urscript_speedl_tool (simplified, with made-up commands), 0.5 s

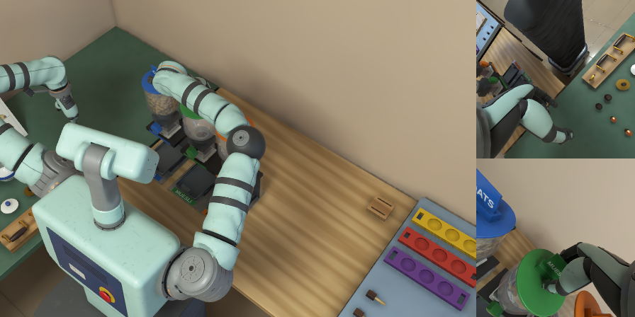R -124 1095 1019, 2 100 0, 63 -1 77, 23, tips 13 22 105, 18 58 105, 3 58 105. L -543 1191 1051, -40 84 37, -66 -55 52, 31, tips 13 -9 104, 12 -69 105, 5 -37 62. Base. Camera 1478, -1 80 60, 100 1 0

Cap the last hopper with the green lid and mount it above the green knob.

right: speedl(in_tool([0.000, 0.001, -0.021, 0.00, 0.00, 0.00]), a=5)
right: rq_move(171)
right: set_thumb([0.000, 0.000, 0.000])
right: set_index([-0.001, -0.003, 0.000])
right: set_middle([0.000, -0.002, 0.000])
left: speedl(in_tool([0.000, 0.000, 0.000, 0.00, 0.00, 0.00]), a=5)
left: rq_move(156)
left: set_thumb([0.000, 0.000, 0.000])
left: set_index([0.000, 0.000, 0.000])
left: set_middle([0.000, 0.000, 0.000])
set_base([0.000, 0.000, 0.000])
